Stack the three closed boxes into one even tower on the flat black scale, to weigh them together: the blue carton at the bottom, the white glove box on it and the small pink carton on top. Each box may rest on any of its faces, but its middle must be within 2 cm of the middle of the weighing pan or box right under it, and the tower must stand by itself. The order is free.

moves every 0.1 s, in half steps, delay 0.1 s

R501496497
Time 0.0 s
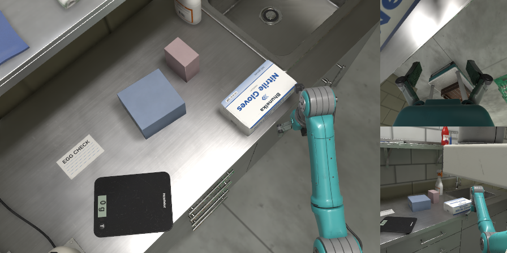C567 R578776361499600505599500514096

R501496497503500501500
R501492497505498502500
R504486494511498504500
R505480493518496505500
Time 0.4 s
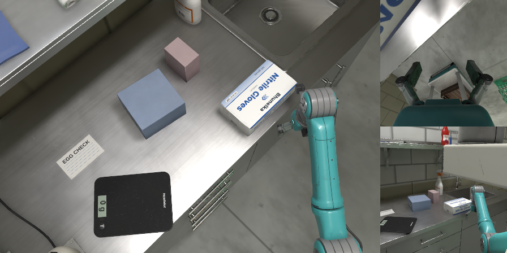C567 R578775361498600507599501515096

R505470491524494508500
R502460486529494510500
R497448484532494511500
R488436484530494512500
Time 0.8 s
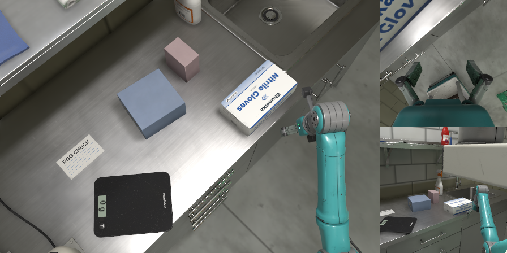C567 R578768359492596527598503519096

R474426488526494512500
R461424493521496512497
R445424500516498510500
R430428507512498507491
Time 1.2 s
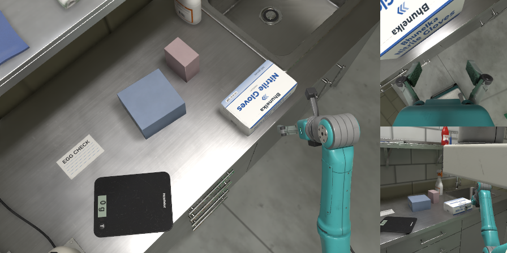C567 R571753357483588543597508523096

R419438513510498506500
R412448516509500505494
R408460521509500500500
R405468524511500499495
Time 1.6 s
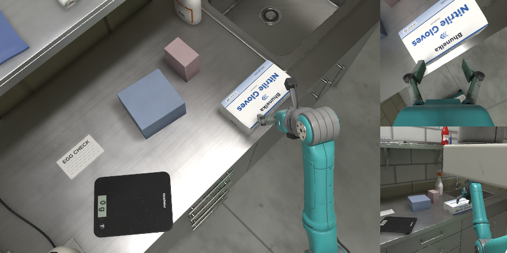C567 R553740360480584550597509524081

R403476525509502500500
R401480526509502500495
R402484528509502500500
R402490528508500498495
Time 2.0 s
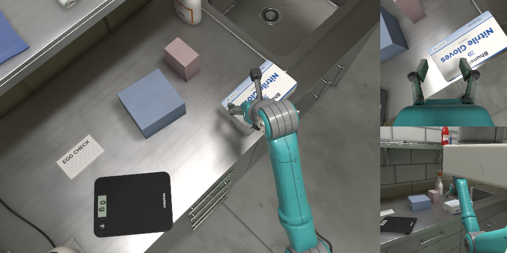C567 R531736367481581555597507524071

R400490529508500498500
R400490529507502501495
R401494526509502500500
R401496526511500499500
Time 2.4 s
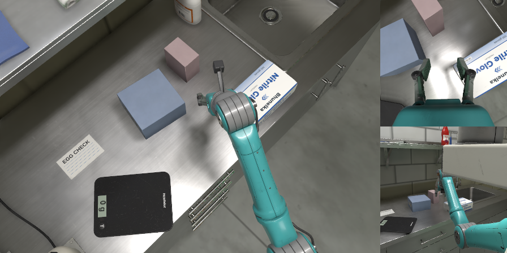C567 R509734374482579559597505523060

R401498526511500499500
R404500527511500499500
R408502525511500499500
R416504523509500500500
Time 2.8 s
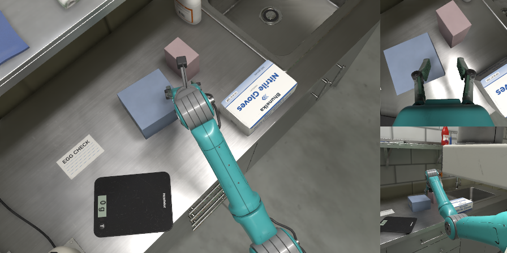C567 R487735380483575564597502523060

R427508520509500500500
R436508516509500500500
R447508510507500501500
R461506506
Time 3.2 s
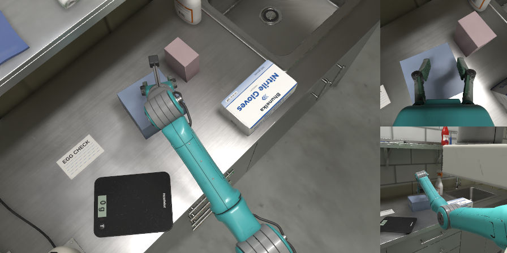C567 R471737385484571569597500523060

R476506505503500501500
R484502503503498501500
R491502500
hold
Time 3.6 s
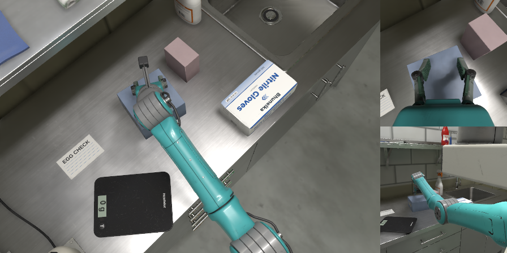C567 R466738386483570570597500523060

hold
R504496498
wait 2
R505494497
hold
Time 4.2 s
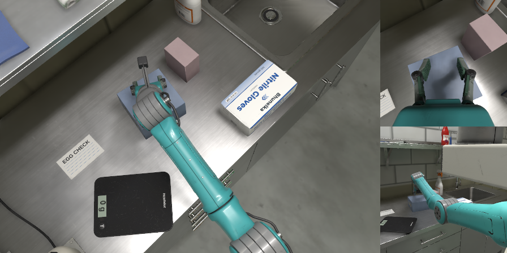C567 R465738386483570570597500523060

hold
hold
R501504497
R500522500
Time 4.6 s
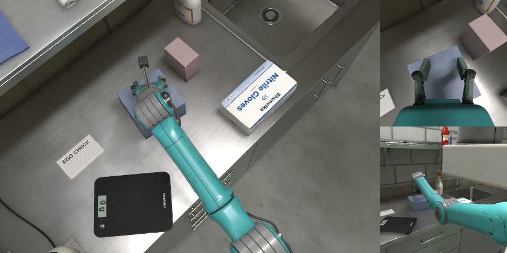C567 R466738386483570570597500523060

R501534502502502499500
R502526499
R501516497500500500500
R503520496
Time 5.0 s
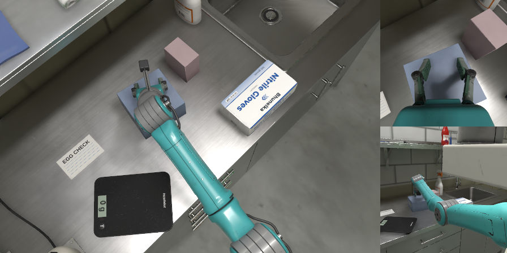C567 R466742386484568571597500523060

R505520496497498499497
R507522492497498499508
R514522484496496497500
R523522475495492498500
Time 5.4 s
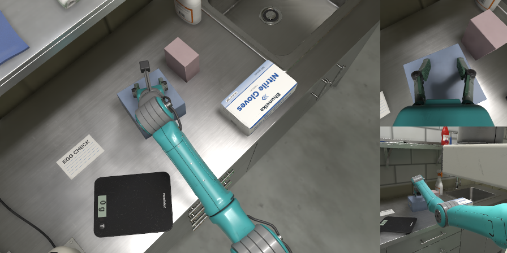C567 R466742386483568572597500523061

R531522472496490497500
R540522463496486497500
R546522453496484497500
R552522448494482496490
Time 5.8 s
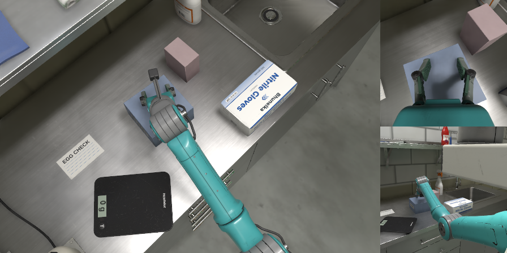C567 R472742379476567570595500532060

R555522444494480496500
R557522443496478495500
R558522441496478495500
R558522441494478496500
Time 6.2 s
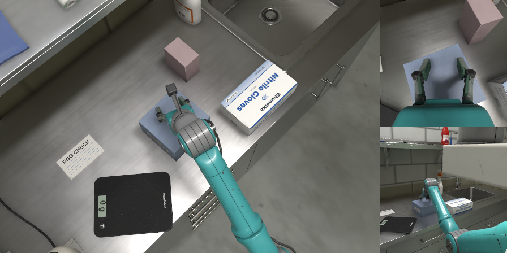C567 R483742367466567566589500546060

R556522441496478495505
R555522444496478495508
R556522441496478495500
R558522441496478495500
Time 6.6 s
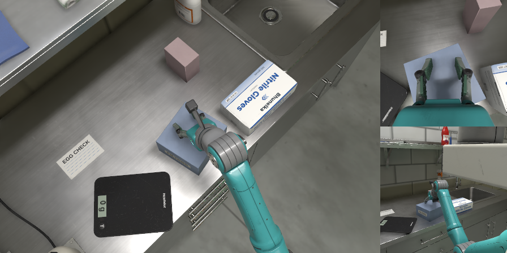C567 R495742355456567560580500559051

R554520442495480494500
R551518449495482494500
R542518455496484495500
R535518463496486495500
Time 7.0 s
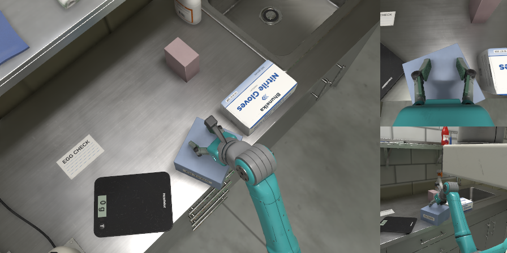C567 R505742343449568553572500570060

R527518469496488495500
R521518479497492495500
R514516487
R507516492
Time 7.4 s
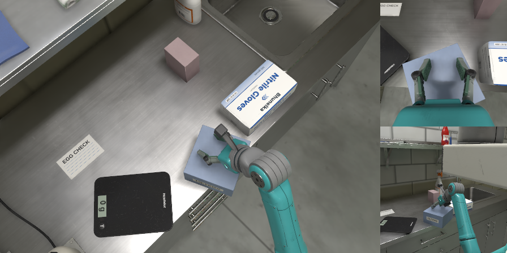C567 R510742338445568549567500574060

hold
hold
R505498496499500498508
R507498492497500499500
R511490490497504504500
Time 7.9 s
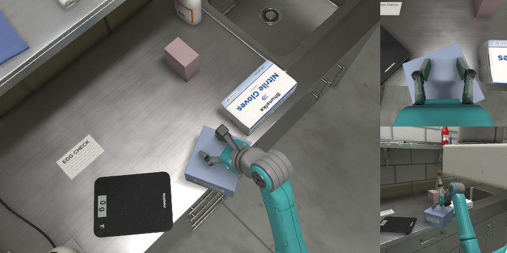C567 R511742338446568549567500574060

R514480488496508511509
R519474484496514520500
R523474480496518524503
R527480478497522526500
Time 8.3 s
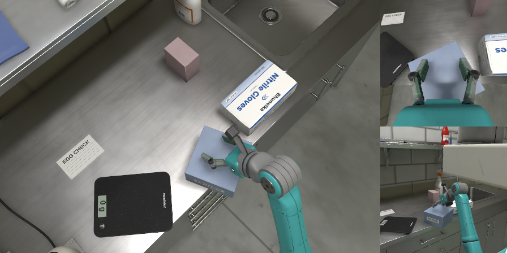C567 R514738335443563552572510568071

R528484475496524529500
R530486474497524530500
R531486476497522530505
R529488477494522529500
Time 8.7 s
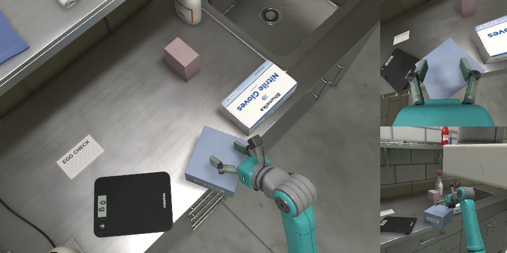C567 R520735330440552561579528554074

R527492478494524529503
R527496478497524530500
R524498477497522530503
R523502480495522531500
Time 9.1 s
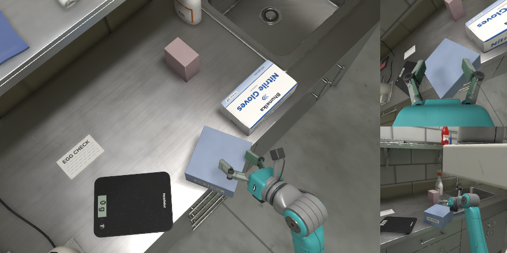C567 R526734325441541570579548539082

R520506481495522531500
R518510482495520531503
R516514483496520533506
R513516485496518533500
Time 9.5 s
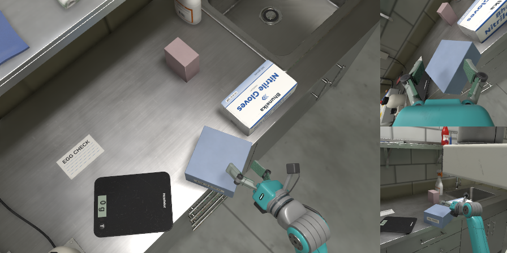C567 R530736322444530577570567524088

R511520486496518533500
R511524486496518533500
R511526486496518533505
R509528487496518533500
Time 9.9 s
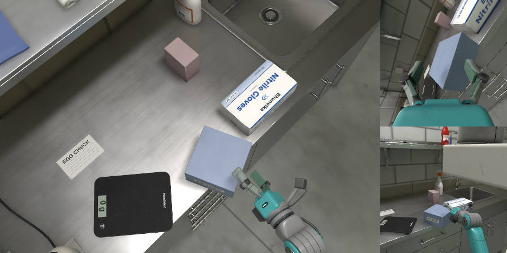C567 R532741319449519584553584513091

R509528487497518535500
R510530488497516535500
R508530489497516535500
R507530492497514535500
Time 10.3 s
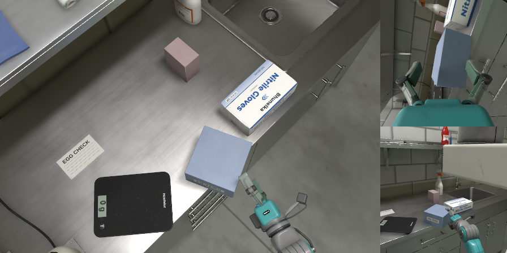C567 R534748316457510590531595505094

R505530491498512532500
R501526493499510530500
R500522496497508526500
R500516496498504519500
